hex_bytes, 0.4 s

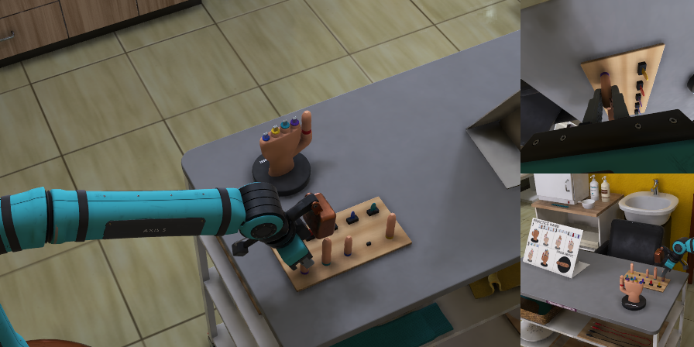R 38 1423 1011, 38 91 18, -43 0 90, 17. Camera 1480, -3 75 66, 100 4 0

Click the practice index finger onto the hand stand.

6898A5579800800800FFF
